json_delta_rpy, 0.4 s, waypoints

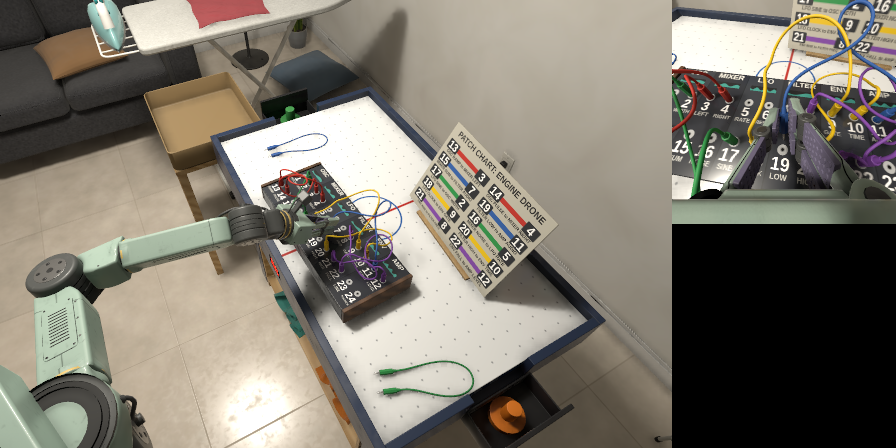R 822 125 857, 80 -14 -59, -17 -99 0, 11. Base. Camera 348 -314 1660, 47 41 -78, 66 -75 0

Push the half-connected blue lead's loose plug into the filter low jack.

{"arm": {"position": {"x": -0.3, "y": 0.4, "z": -3.7}, "rotation": {"roll": 0.1, "pitch": 0.2, "yaw": 0.2}, "grip": 0.06}, "base": {"forward": 0.2, "left": 0.0, "turn_left": 0.0}}
